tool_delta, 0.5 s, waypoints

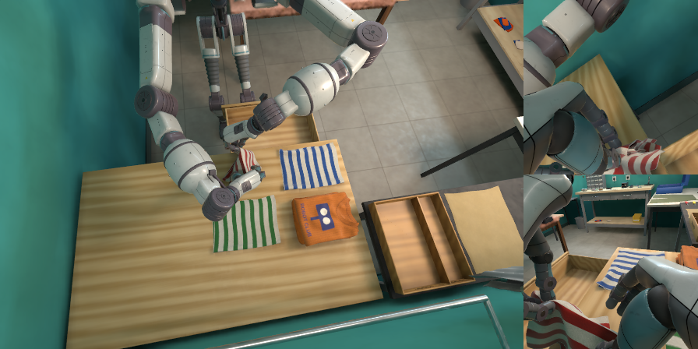R -40 906 330, -15 81 57, 97 0 25, 52, tips 21 22 153, 30 94 155, 6 94 155. L -73 873 437, 0 100 0, 99 0 16, 0, tips 21 -46 154, 30 -64 154, 6 -61 155. Base. Camera 1814, 3 94 33, 100 -3 0

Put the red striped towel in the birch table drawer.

R500500552500501500501t500500500i500500500m500500500 L500500500t502483494i499508496m500505497 B500500500
